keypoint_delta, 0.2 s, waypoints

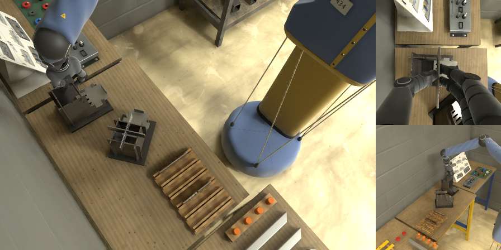R -358 967 597, -11 96 25, 82 -6 57, 0, tips 0 -11 176, 15 9 178, -15 9 177. Base. Camera 1187, 7 91 41, 100 -8 0

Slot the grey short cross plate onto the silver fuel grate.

R501516500499500499499500499t500522488i500481491m500484492 B500500500
